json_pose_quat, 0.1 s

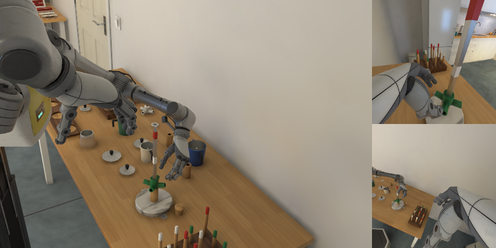R 363 -464 689, -11 24 -96, 90 43 0, 104, tips 9 -10 133, 25 112 135, 7 113 135, -11 113 131. L 529 76 154, -55 -26 -80, -42 91 0, 57, tips 13 -15 134, 26 -87 135, 7 -88 135, -11 -43 71. Base. Camera 471 -1054 1059, 9 85 -52, 100 -7 6
{"right": {"position": [0.363, -0.464, 0.689], "rotation": [0.112, -0.531, -0.837, -0.071], "gripper": 0.104, "thumb": [0.009, -0.010, 0.133], "index": [0.025, 0.112, 0.135], "middle": [0.007, 0.113, 0.135], "ring": [-0.011, 0.113, 0.131]}, "left": {"position": [0.529, 0.076, 0.154], "rotation": [0.310, 0.205, -0.926, 0.070], "gripper": 0.057, "thumb": [0.013, -0.015, 0.134], "index": [0.026, -0.087, 0.135], "middle": [0.007, -0.088, 0.135], "ring": [-0.011, -0.043, 0.071]}, "base": [0.000, 0.000, 0.000]}

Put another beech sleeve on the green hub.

{"left": {"position": [0.542, 0.085, 0.163], "rotation": [0.287, 0.285, -0.912, 0.070]}}
